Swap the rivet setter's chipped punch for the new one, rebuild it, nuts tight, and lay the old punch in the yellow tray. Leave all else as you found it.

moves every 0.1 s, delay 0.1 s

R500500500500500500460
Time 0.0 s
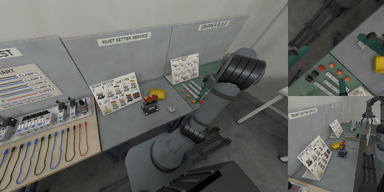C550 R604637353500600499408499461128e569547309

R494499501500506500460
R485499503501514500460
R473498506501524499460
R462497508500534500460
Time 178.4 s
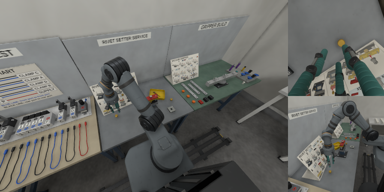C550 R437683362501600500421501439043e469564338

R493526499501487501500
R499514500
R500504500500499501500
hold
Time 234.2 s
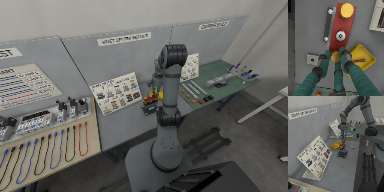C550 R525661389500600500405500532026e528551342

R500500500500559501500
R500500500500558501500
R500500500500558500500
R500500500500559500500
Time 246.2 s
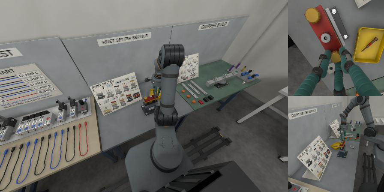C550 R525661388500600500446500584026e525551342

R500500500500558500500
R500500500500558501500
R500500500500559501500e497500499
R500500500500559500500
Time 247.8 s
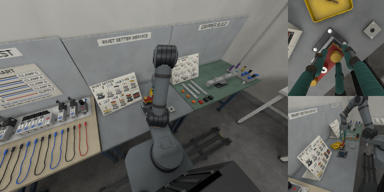C550 R525661389500600500596500528043e519551342

R500497500
R500492500
R500487500
R500483500
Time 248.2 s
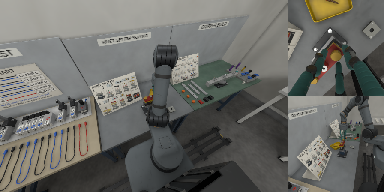C550 R525659389500600500596500528043e519551341

R502476497
R505467491
R510464481500500500527
R517469471
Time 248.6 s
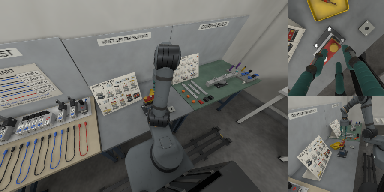C550 R526649387500600500596500528043e519548334

R518477469
R515484475
R509491484
R504497493
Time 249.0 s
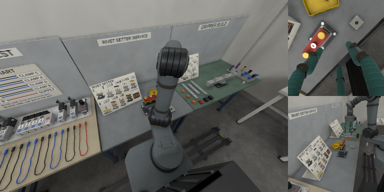C550 R533637375500600501596500528067e521545320

hold
hold
hold
hold
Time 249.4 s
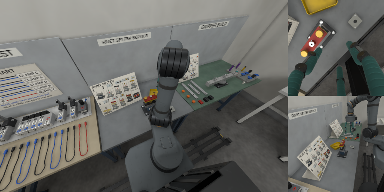C550 R534637373500600500596500528070e521545318

hold
hold
hold
hold
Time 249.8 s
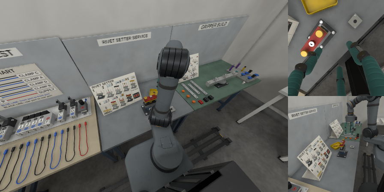C550 R534637373500600500596500528070e521545318

hold
hold
hold
hold
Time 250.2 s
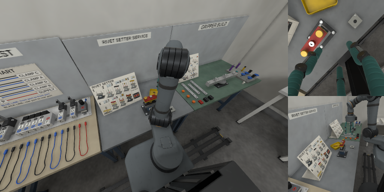C550 R534637373500600500596500528070e521545318

done
